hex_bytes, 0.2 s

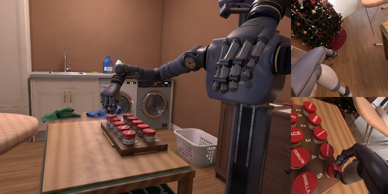R -152 233 997, 1 100 0, -45 1 -89, 13, tips 15 33 124, 23 61 125, 6 62 125, -10 40 66, -22 39 60. L 182 33 421, 0 100 0, 76 0 65, 96, tips 15 12 123, 21 -106 124, 4 -106 125, -13 -107 122, -28 -104 102. Base. Camera 334, 1 16 99, 100 -4 0

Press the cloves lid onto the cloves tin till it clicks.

7E98168AA800800800D53800800800800800800800800800800800800800800800800800800800800800000800800800800800800800800800800800800800800800800800800
